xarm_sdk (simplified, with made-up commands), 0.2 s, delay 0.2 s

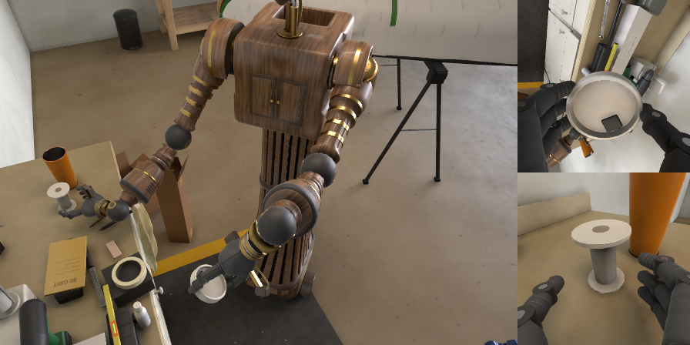R 495 -659 58, -5 -96 -27, -100 6 -1, 89, tips 0 -58 146, 23 48 147, 0 48 147, -23 50 147. L 759 72 376, 29 -54 -79, 76 -38 53, 79, tips 0 49 145, 23 -40 146, 0 -47 146, -23 -42 147. Camera 1135 326 1165, -66 -25 -70, -36 93 1
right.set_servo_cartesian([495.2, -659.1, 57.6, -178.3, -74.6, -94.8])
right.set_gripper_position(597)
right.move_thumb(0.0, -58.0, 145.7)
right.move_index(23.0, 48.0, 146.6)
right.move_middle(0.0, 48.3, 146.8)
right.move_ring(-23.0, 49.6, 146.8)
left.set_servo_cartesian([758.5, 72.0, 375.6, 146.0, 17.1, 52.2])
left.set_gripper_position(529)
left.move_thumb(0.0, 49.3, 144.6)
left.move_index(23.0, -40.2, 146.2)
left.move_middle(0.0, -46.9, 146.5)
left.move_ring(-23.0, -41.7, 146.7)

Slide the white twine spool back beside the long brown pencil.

right.set_servo_cartesian([492.3, -691.6, 48.7, -179.3, -74.7, -93.6])
right.set_gripper_position(442)
right.move_thumb(0.0, -43.6, 145.1)
right.move_index(23.0, 38.8, 146.6)
right.move_middle(0.0, 38.6, 146.8)
right.move_ring(-23.0, 39.2, 146.9)
left.set_servo_cartesian([758.9, 72.4, 376.6, 145.9, 17.1, 52.2])
left.set_gripper_position(428)
left.move_thumb(0.0, -3.1, 128.7)
left.move_index(23.0, -11.3, 139.3)
left.move_middle(0.0, -17.0, 142.5)
left.move_ring(-23.0, -11.8, 139.8)
